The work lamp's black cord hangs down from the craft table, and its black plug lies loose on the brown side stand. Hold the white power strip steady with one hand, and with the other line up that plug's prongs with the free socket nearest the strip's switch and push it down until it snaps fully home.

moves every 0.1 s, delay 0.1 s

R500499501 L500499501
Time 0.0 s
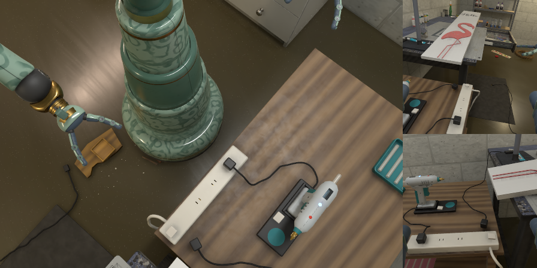C575 R451659287574526438435501424083t500451596i500549597e394593332 L553632345446517417416496554083t500550596i500451597e522614412

R500501501 L500501501
R499504501e500504500 L499504501e500504501
R499508501e500508501 L499508501e500509502
R500511501e499512501 L500511501e501513502
R500515501e500516500 L500515501e501516501
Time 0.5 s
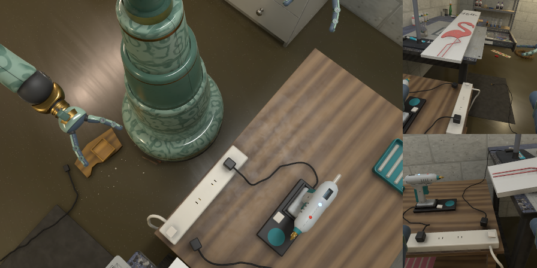C575 R450662287574526438435502424083t500451596i500549597e395595332 L553635345446517417416496554083t500550596i500451597e522616412

R499519501e501519500 L500519501e501519501
R499523501e502522500 L500523501e501520501
R500526501e504525500 L500526501e501521500
R500523501e502523500 L500523501e501521500
R500520500e501521499 L499520501e500521501
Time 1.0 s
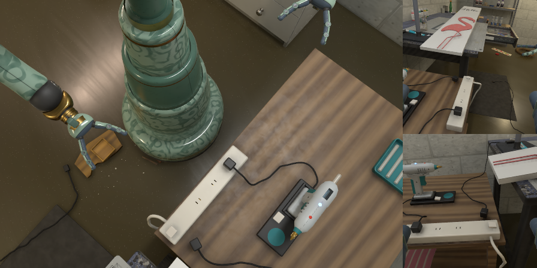C575 R451675288574526438435502424083t500451596i500549597e396606332 L553647345446517417416496554083t500550596i500451597e523626412

R500519500e500520499 L499520501e500520501
R499520501e501520500 L499520501e501520501
R499519501e500519500 L500519501e501520501
R500519501e500520500 L500519501e500521500
R500520500e501521500 L500521500e500521500
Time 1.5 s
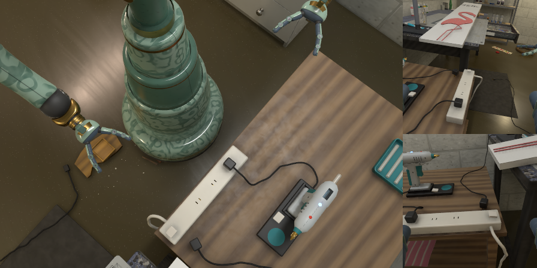C575 R450686288574526438435502424083t500450596i500549597e396618332 L553658345446517417416496554083t500550596i500451597e523638413

R500520500e500520500 L499520500e500521501
R500520501e500520500 L499520501e500521501
R499520501e500520500 L500520501e500521501
R499521501e501520500 L500520501e501521501
R500520501e500520500 L500520501e500521501
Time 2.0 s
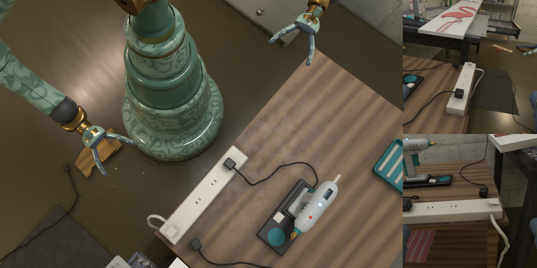C575 R450697287574526438435501424083t500450596i500549597e396629332 L553670345446517417416496554083t500550596i500451597e523649413

R500520501e500520499 L499521501e500521501
R499519501e500519499 L499520501e500521501
R499520501e501520500 L500520501e501520501
R500519501e501519500 L500519501e501520501
R500519501e501519500 L500519501e500520500
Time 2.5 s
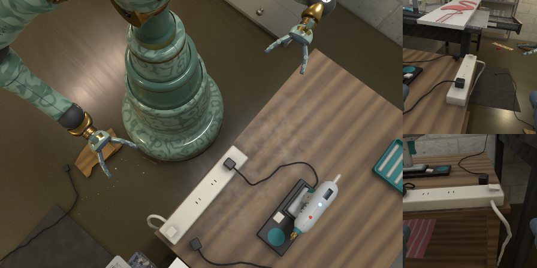C575 R450709288574526438435502424083t500450596i500549597e397640332 L553682345446517417416496554083t500550596i500451597e524661413

R499519501e500518500 L500518501e500520501
R499520500e501520499 L500519501e501520501
R500520500e501520499 L499520501e501520501
R500518501e500519500 L499518501e500520501
R500518501e500518500 L500518501e500520501
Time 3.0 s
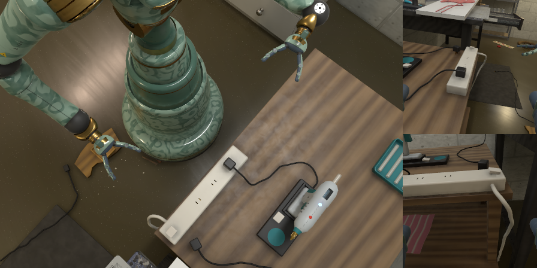C575 R450720287574526438435502424083t500450596i500549597e397651332 L553692345446517417416496554083t500550596i500451597e524672414

R500519501e501519499 L500519501e501520501
R500519501e501519499 L500519500e501520501
R500519500e501519499 L499519500e501520501
R499518500e500518500 L499517501e501520502
R499514501e498516500 L499514501e500520503
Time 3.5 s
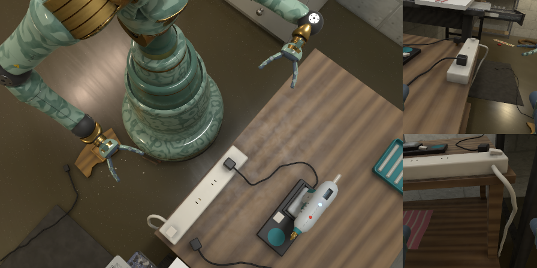C575 R451730287574526438435502424083t500450596i500549597e398661331 L553703345446517417416496554083t500550596i500451597e524683414

R500510501e498512500 L500510501e501516502
R500506500e499507500 L500506501e501509502
hold
hold
hold
hold
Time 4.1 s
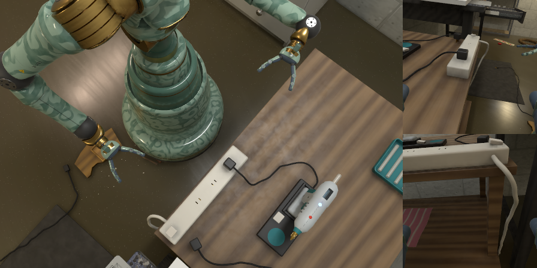C575 R450734287574526438435501424083t500450596i500549597e397666331 L553707345446517417416496554083t500550596i500451597e525689416

hold
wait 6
R509496491501501502500t500504500i500494500 L495500493502501498500t500496500i500505500
R519492480503502504500t500512500i500488500 L491500485505501495500t500494502i500509503
R525489472505503505500t500512500i500489500 L488500480507501494500t500477504i500535503
R529487468505504506500t500510499i500490499 L485500477509502493500t500495501i500507502
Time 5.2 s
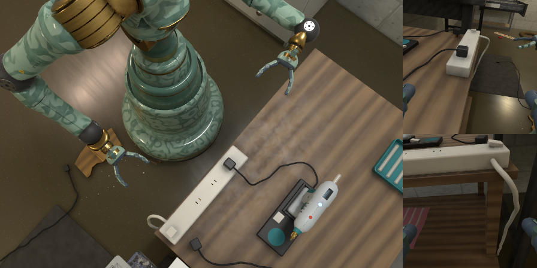C575 R456732281571531437434501425072t500458597i500541597e397667330 L550707340446524419416497554077t500545598i500457598e524690415

R532486465506505507500t500507500i500489500 L483500474510502492500t500480500i500531497
R534486464506505507500t500505500i500490500 L482500472510502492500t500510497i500484496
R535485464506504507500t500505500i500495500 L482501471510502491500
R534485464507504507500t500505500i500497500e558541511 L483501471511502491500t500514497
R533487465508505508500t500500501i500492499e560532495 L484502471511502491500
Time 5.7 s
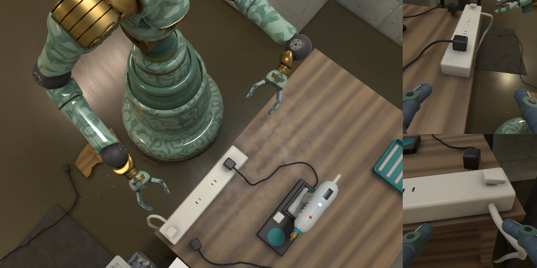C575 R474725261561546436427501431049t500469597i500528597e411681337 L541708325449546428418499557068t500541598i500462599e525690408

R532487466509506510500t500516498i500470490 L485502471510502491500
R528488472510507511500t500502500i500501500 L486503472510502492500
R524489477511507512500t500501499i500502501 L488504473511502492500
R521490480511508513500i500516503 L489504474511503491500
R519490481511508512500 L489503475510502492500
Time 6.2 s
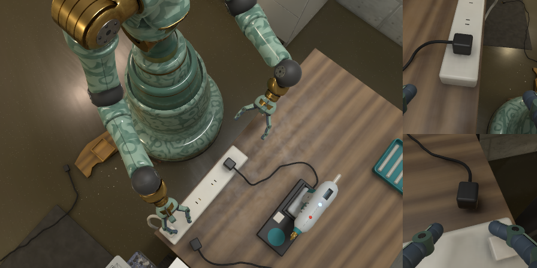C575 R490719245542568440420497440035t500474596i500520596e441692329 L534711310456568441420500560077t500545596i500456597e528689394

R518491483510507511500t500499500 L490503478508502493500
R515492485509506510500 L492503481507502494500
R512493488507505508500i500501500 L494502485506501495500
R510495492505503506500 L495501489505501496500
R505497496503502503500 L497500495
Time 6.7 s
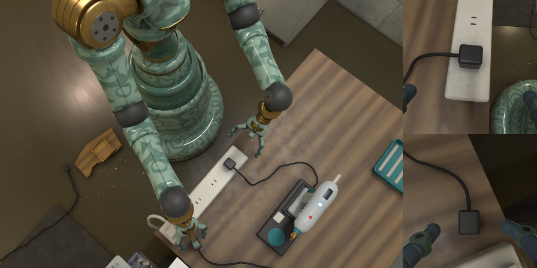C575 R498715237522583449414492450043t500473596i500527597e458689315 L530713299463580453422501563078t500545596i500456597e529686380

hold
hold
hold
L500500501
hold
R500498502
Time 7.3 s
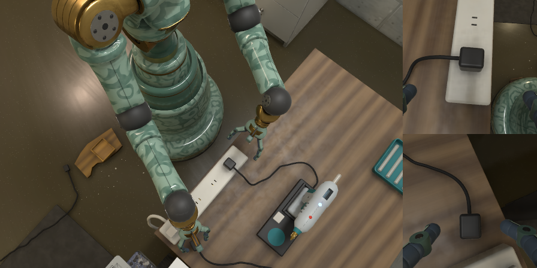C575 R498715236520584450414491450043t500473596i500527597e460688313 L529713298463581455423500563078t500545596i500456597e529685378

hold
hold
hold
R498505503502501502500 L499507501502500498500
R497512504505502503500 L499516500505501496500
R498516503507503503500 L499521500507501495500
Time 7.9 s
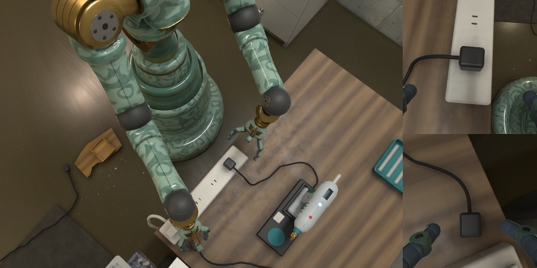C575 R498716236519585451413491451043t500473596i500527597e460688313 L529714298464582456423501563078t500545596i500456597e529685378

R498518502507504503500 L499524500507501494500
R498518501506503503500 L499524499506501495500
R499517499504502502500 L498522498505501496500
R500514497502501501500 L496519497503501497500
R500512497 L496516497
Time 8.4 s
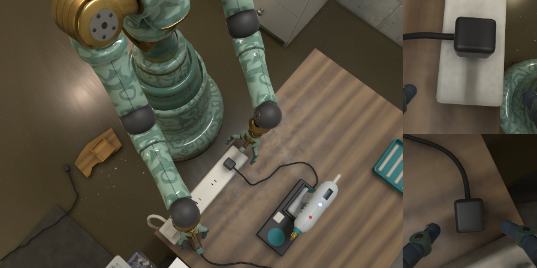C575 R497726237512591460411491454043t500473596i500527597e463686310 L529727297471590467424500565078t500545596i500456597e527683373

R501509497 L496513497
R501507498 L497509498
L498504499
R500500500
hold
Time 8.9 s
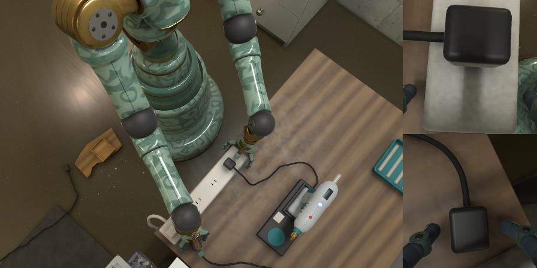C575 R498731235511591461411491454043t500473596i500527597e464685308 L527734295472590468424500565078t500545596i500456597e525682369

L500499502
Rt500506500i500494500 Lt500495500i500505500
Rt500512500i500488500 Lt500487500i500512500
Rt500512500i500488500
Rt500505499i500494499 Lt500491500i500509500
Rt500518492i500474488 Lt500500501i500504500
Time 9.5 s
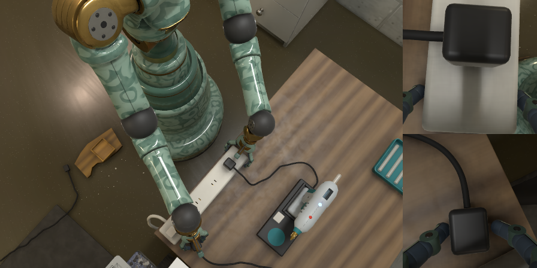C575 R498731235511591461411491454029t500481596i500520597e464685308 L527734295472590468424500565062t500537597i500463597e525682369

Rt500531480i500460468 Lt500489501i500527496
Rt500536469i500458452 Lt500470494i500548479
Lt500456481i500555459
Lt500455481i500553461
Rt500533472i500458452 L500502501t500456479i500552460
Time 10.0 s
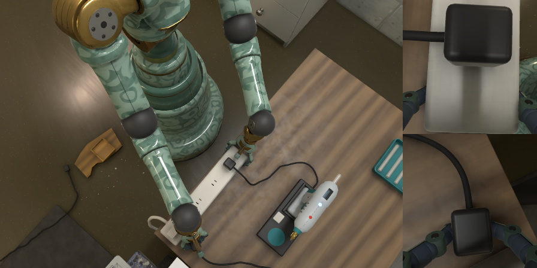C575 R498731235511591461411491454019t500486595i500516596e464685308 L527734295472590468424500565054t500534597i500469597e525682369

Rt500532474i500457451 L500504501t500460483i500551466
L500504501t500464488i500549473
Lt500469491i500547478
L500503502t500473494i500542483
Lt500477496i500538488
Lt500480497i500534490
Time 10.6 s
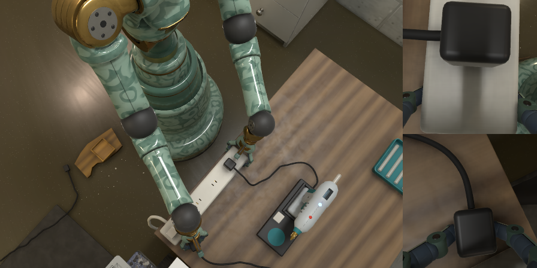C575 R498731235511591461411491454019t500488593i500518596e464685308 L527734295472590467424500565054t500533596i500468596e525682369

R500497502t500531475i500457450 Lt500482498i500531493
R499488503500499500500 Lt500483499i500530494
R499479506499498500500 Li500529494
R497474514499494500500e489507509
R496472523498490501500e483510514 Lt500479498i500532492
R494476530498486501500 Lt500478497i500533491
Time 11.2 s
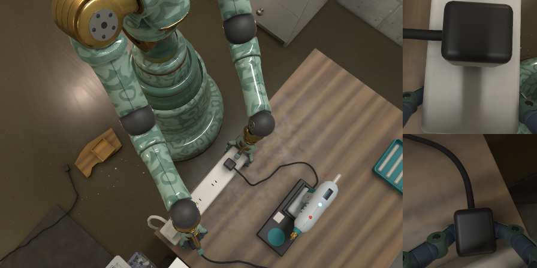C575 R497724238513591461414491451019t500488593i500518595e462686311 L527734295472590467424500565054t500534596i500468596e525682369

R493483535498484500500 Lt500476496i500536489
R493493536497486500500
R494501535498489500500
R495505529499493500500
R496506521 Lt500478497i500535490
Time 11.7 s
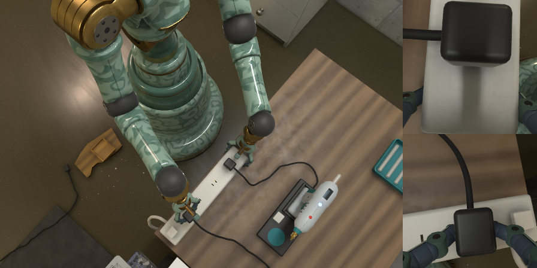C575 R494718255522589461429488431019t500488593i500518595e450692324 L527734295472590467424500565054t500533596i500468596e525682369

R498504512500499500500t500531476i500457449
Lt500479498i500534491
R500500501
hold
hold
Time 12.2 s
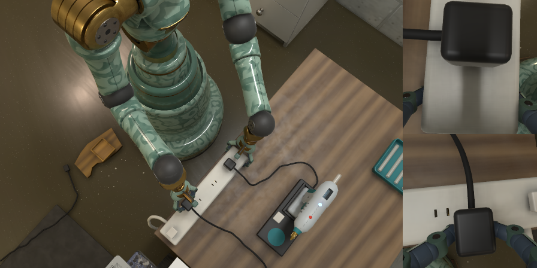C575 R493720261523589462431488429019t500488593i500518595e448693329 L527734295472590467424500565054t500533596i500468596e525682369

Li500533491
hold
R503499502500499499500
R509500504500498498500
R513501506500498497500
R514502506501499497500
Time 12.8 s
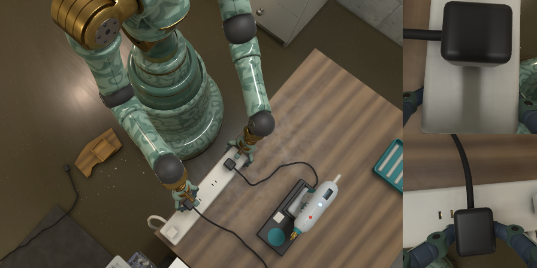C575 R495720262525589462431489428019t500488593i500518595e448693329 L527734295472590467424500565054t500533596i500468596e525682369

R511502505501499497500
R507503504
R504504503t500531477i500458449
R501504501
R499503500
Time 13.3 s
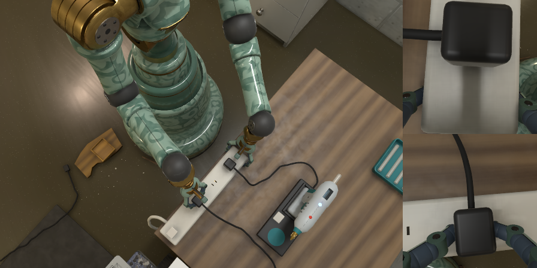C575 R500722264529589464432492427019t500488593i500518595e451693330 L527734295472590467424500565054t500533596i500468596e525682369

R499503500
R500502501
Rt500532475i500459451
R501500502
R501500502i500458454
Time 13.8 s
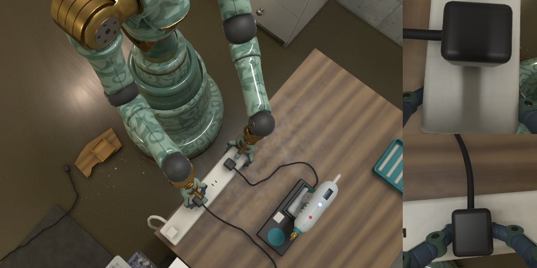C575 R500723263529588463432492427019t500487594i500516594e451693330 L527734295472590467424500565054t500533596i500468596e525682369

hold
R499501501
hold
R499502500
R500503500
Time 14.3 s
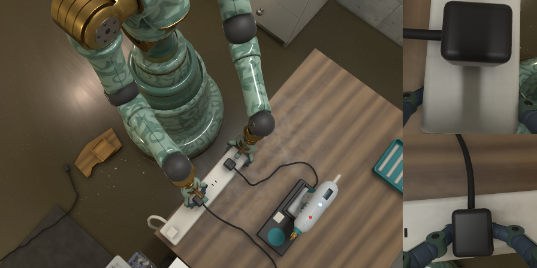C575 R500724264529588463432492427019t500487594i500517593e451693330 L527734295472590467424500565054t500533596i500468596e525682369

hold
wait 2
R499503501
R499502501
R500501501
R500501500
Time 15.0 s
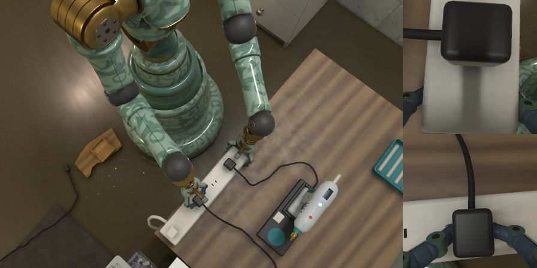C575 R500724264529588463432492427019t500487594i500517593e451693330 L527734295472590467424500565054t500533596i500468596e525682369

R500500500
R499499500
hold
R498499500
R498498501
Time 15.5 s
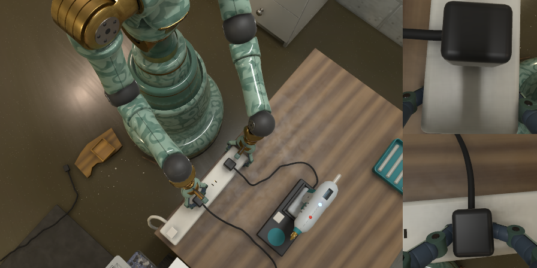C575 R500724263529589464432492427019t500487594i500517593e451693330 L527734295472590467424500565054t500533596i500468596e525682369

R499500502
R500501502
R500502501
R500502501
R501502502
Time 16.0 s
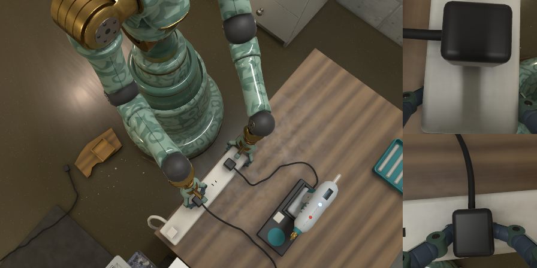C575 R500724263529588463432492427019t500487594i500517593e451693330 L527734295472590467424500565054t500533596i500468596e525682369

hold
R501500502
R501500503
R502500502
R502499501
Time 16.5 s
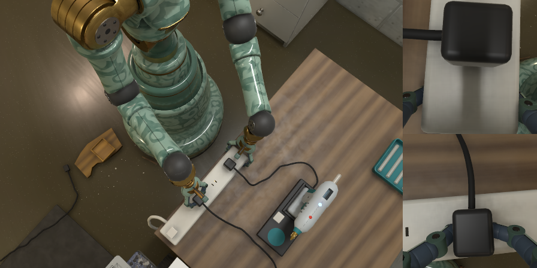C575 R500724264529589463432492427019t500487594i500517593e451693331 L527734295472590467424500565054t500533596i500468596e525682369

R499499500
R498500500
R499501501
R500502501
R500503501
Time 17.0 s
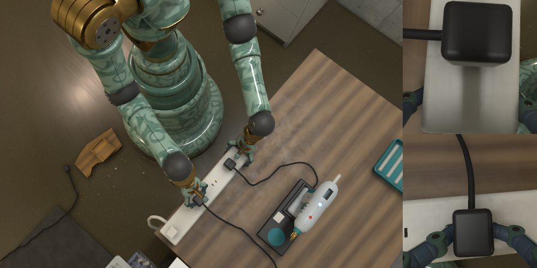C575 R500724264529588464432492427019t500487594i500517593e451693331 L527734295472590467424500565054t500533596i500468596e525682369

R499503501
R499503501
R500503500
R500503500
hold
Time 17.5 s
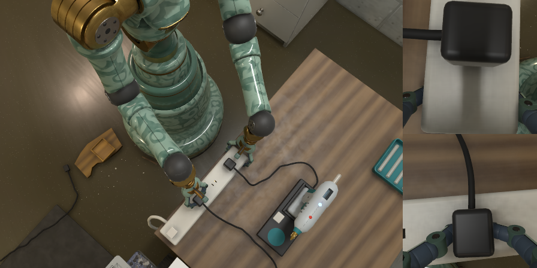C575 R500725264529588463432492427019t500487594i500517593e451693331 L527734295472590467424500565054t500533596i500468596e525682369

R499502501
R499503501
hold
R500503501
hold
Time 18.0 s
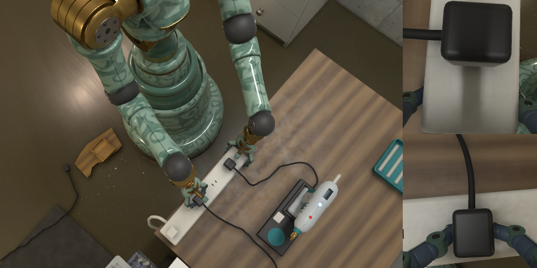C575 R500726264529588463432492427019t500487594i500517593e451693331 L527734295472590467424500565054t500533596i500468596e525682369

R500503501
hold
R499503501
hold
hold
hold
